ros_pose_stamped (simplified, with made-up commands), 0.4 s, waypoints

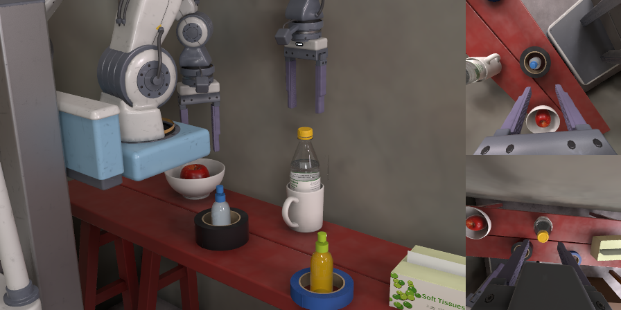R 658 -252 776, 0 0 -100, 0 -100 0, 60. L 500 -100 696, 0 0 -100, -84 54 0, 50. Camera -406 -1051 1134, 68 65 -33, 68 -73 -4
right_pose: {position: {x: 0.6579, y: -0.2519, z: 0.7763}, orientation: {x: 1.000, y: 0.001, z: 0.001, w: 0.001}}
right_gripper: {position: 0.0597}
left_pose: {position: {x: 0.5001, y: -0.1000, z: 0.6958}, orientation: {x: -0.480, y: 0.877, z: 0.000, w: 0.001}}
left_gripper: {position: 0.0503}

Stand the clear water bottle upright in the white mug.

right_pose: {position: {x: 0.6569, y: -0.2519, z: 0.8145}, orientation: {x: 1.000, y: 0.001, z: -0.001, w: 0.001}}
left_pose: {position: {x: 0.5000, y: -0.1001, z: 0.6959}, orientation: {x: -0.480, y: 0.877, z: 0.000, w: 0.002}}
